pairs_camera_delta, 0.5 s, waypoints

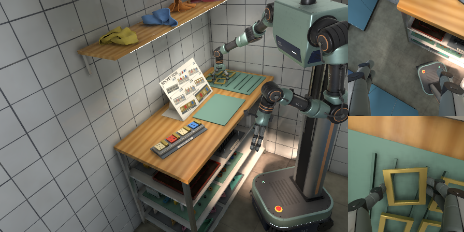R 372 -286 2074, 15 82 56, -92 -9 39, 80, tips 0 -49 146, 12 48 147, -12 48 147. L 365 99 1178, -14 84 52, 23 -49 84, 126, tips 0 75 145, 12 -74 147, -12 -74 147. Base. Camera 1011, -15 -82 -56

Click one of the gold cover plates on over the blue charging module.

R: position x=-8 y=-23 z=-39 rotation rx=+0.7 ry=+3.2 rz=+2.2 grip=-15 thumb thumb_x=+0 thumb_y=+30 thumb_z=-5 index index_x=+0 index_y=-23 index_z=-2 middle middle_x=+0 middle_y=-25 middle_z=-3 | base forward=+0 left=+0 turn_left=+0.0
